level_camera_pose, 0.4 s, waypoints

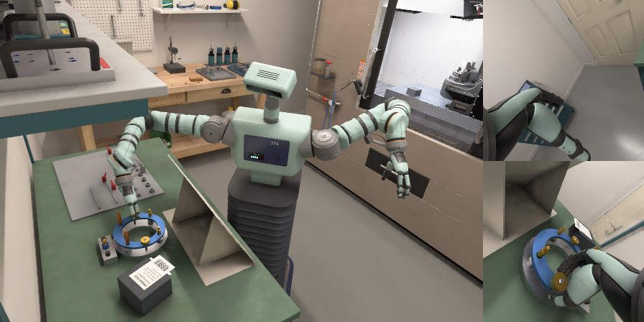R -365 806 967, 0 100 0, 42 1 -91, 34, tips 13 16 104, 21 63 105, 6 64 105. L 514 578 876, 0 100 0, -19 0 98, 81, tips 13 10 103, 18 -89 104, 3 -90 105. Base. Camera 882, 2 50 87, 100 -5 0
R409702492500600500542501409034t500500500i500500500m500500500 L629644469500600500481500598081t500500500i500500500m500500500 B500500500

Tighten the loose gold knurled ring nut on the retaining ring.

R409702492501600500561499421035t500499501i499501500 L628644469
